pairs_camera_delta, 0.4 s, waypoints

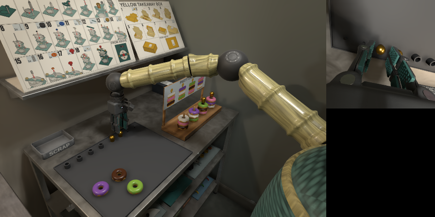R -213 88 1011, -4 87 49, -63 36 -69, 38. Base. Camera 647, 4 -87 -49

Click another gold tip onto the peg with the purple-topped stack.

position x=-2 y=+31 z=+19 | base forward=+0 left=+0 turn_left=+0.0
